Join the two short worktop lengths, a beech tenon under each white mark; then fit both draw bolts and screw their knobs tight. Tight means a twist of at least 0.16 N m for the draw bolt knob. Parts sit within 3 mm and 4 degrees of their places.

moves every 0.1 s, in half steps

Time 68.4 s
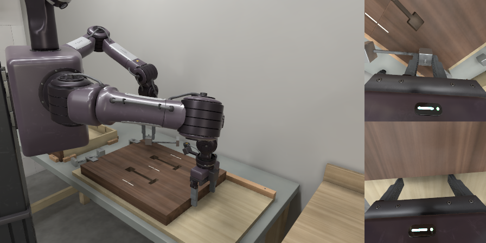C521 R522654462500600500563500577100e508554396 L466635541499600500400499508029e407530573

L529512428498580499500e566496464
L528512431501576498500e562496463
L522516440501564498500e555502464
L516520455498548499500e542506471
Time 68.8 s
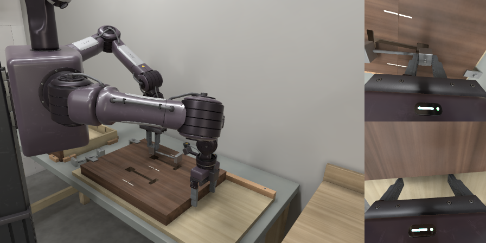C521 R522654462500600500563500577100e508554396 L472638527499600501418499558029e421529565

L507514477498526499500
hold
hold
R496498500
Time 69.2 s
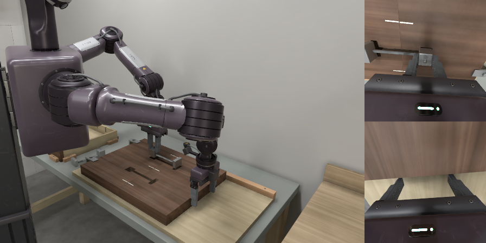C521 R522654462500600500563500577100e508554396 L473640525499600500423499563029e423530563

hold
hold
hold
L499498502
hold
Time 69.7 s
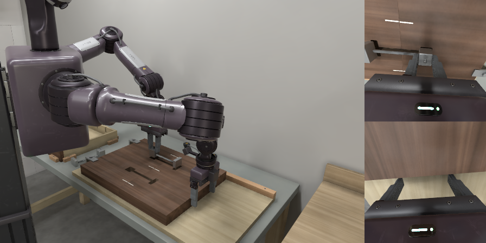C521 R522654462500600500563500577100e508554395 L473640525499600500423499563029e423530563

hold
hold
L497502503501502496500
L496506505
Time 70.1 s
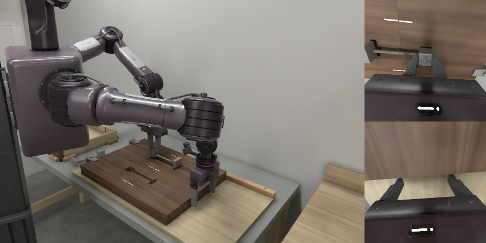C521 R521654462500600500563500577100e508554395 L473640526500600501423500564029e423530563

L497508503501502498500
L497506501
L497506501
L498508499
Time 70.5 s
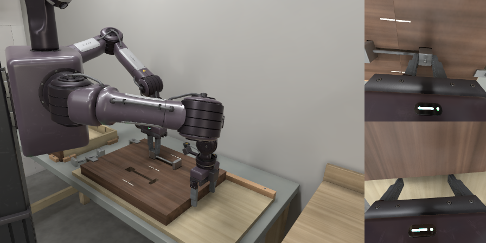C521 R521654462500600500563500577100e508554396 L473642526501600501424500564029e423531563

L498510499
L498512499
L497518501
L497522501
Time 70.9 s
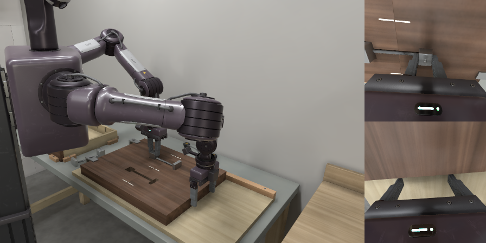C521 R521654461500600500563500577100e508554396 L473645526501600501423500564029e424532563

L497524501
L497528501
L497528501
L497522501
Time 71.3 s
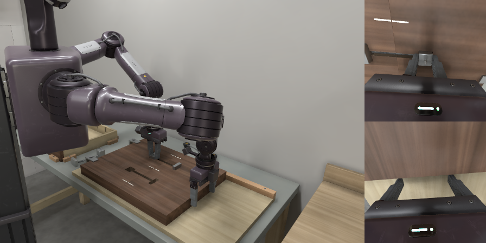C521 R521654462500600500563500577100e508555396 L473648526502600500423501564029e425535564

hold
hold
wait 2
L497508501
L497502501502500501511
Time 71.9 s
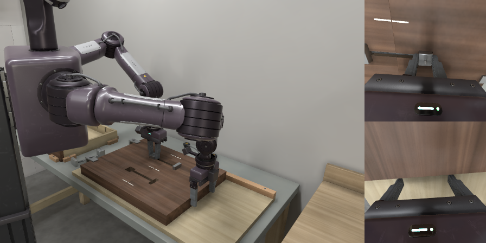C521 R521654462500600500563500577100e508555396 L473648526502600500423501564029e425535564

L498500499
hold
hold
hold
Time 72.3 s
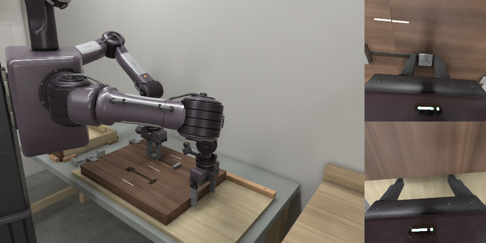C521 R521654462500600500563500577100e508555396 L473648526501600501424501564040e425535563

L496498500
hold
hold
hold
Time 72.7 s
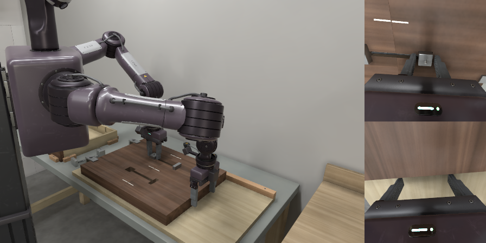C521 R521654462500600500563500577100e508554395 L473648526501600501424500564040e425535563

hold
L501474498
L510452491
L533462470497500501500e526484472
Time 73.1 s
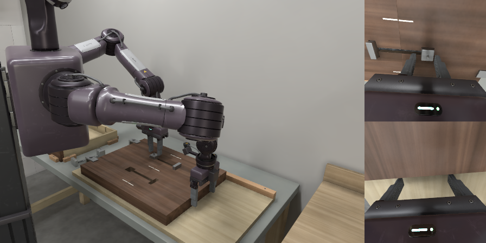C521 R522654462500600500563500577100e508554395 L474643525501600501423500564040e424532563

L558486448e554500451
L573496437
L571500440
L553510454
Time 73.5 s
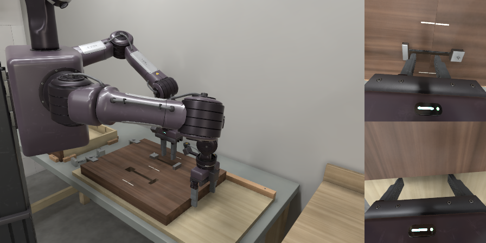C521 R522654461500600500563501577100e508554396 L490641512500600500424500564040e436533551

L532518470
L512522487498500499500
L501520498
L497520501
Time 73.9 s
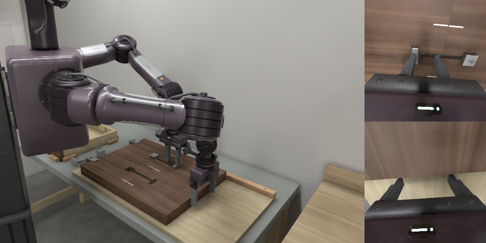C521 R521653462500600500563500577100e508554396 L493645509501600499424501564040e440537547

L497526501
hold
L495518502
hold
hold
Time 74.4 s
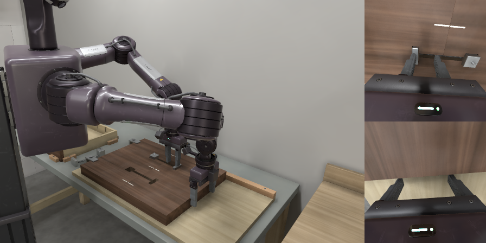C521 R521654461500600500563500577100e508554396 L494646509501600499423502564040e440538547

R500478500 L495496502
R500456500 L495474502
R497448501 L495456502
R494454500e500472500 L496452500e495470496
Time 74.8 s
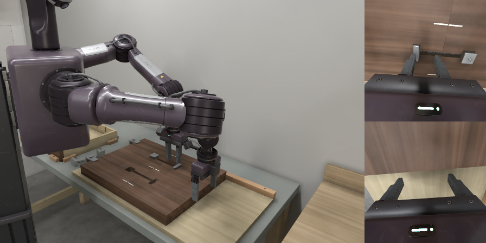C521 R522647462500600500563500577100e508551394 L494641509500600499424501564040e440535547

R494472500e501478503 L493470501
Re501492507
hold
hold
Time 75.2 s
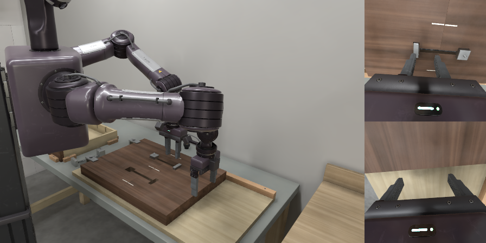C521 R522643462500600500564500577100e508548394 L493638509500600500424501564040e439532547

hold
hold
R495496502
R494496504
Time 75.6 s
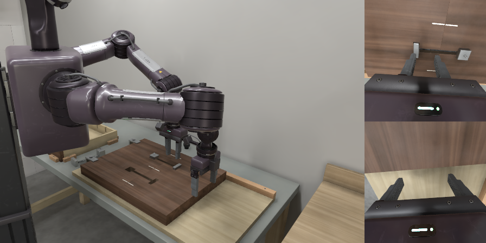C521 R522643461500600500563500577100e508548394 L493638509500600500424500564040e439532547

hold
hold
hold
hold
B500499502
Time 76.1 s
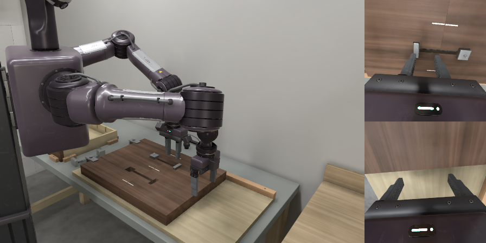C521 R521643462500600500563500577100e508548394 L493638509500600500424500564040e439532547

B502497511
B504494525
B506490539
B508487551
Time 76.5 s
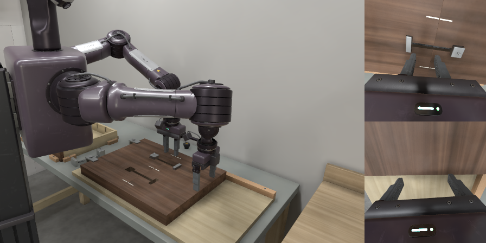C521 R523643469500600500558500581100e514548401 L491638515500600500419500559040e435533549

R497500501 B510484561
B511482568
B511482571
B511482571
